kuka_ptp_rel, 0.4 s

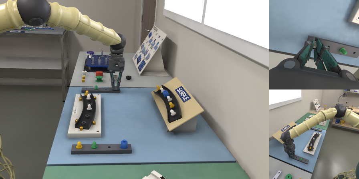R joints 112 -14 58 68 -53 -68 -39, 730 344 895, 0 -1 -100, -95 -30 0, 10. Torso joints 573. Camera 1125 -989 1391, -20 92 -35, 97 23 6

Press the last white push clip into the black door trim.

PTP_REL {A1 3.21, A2 1.27, A3 1.27, A4 0.72, A5 2.03, A6 -2.15, A7 -0.88}
GRIP(6.4)
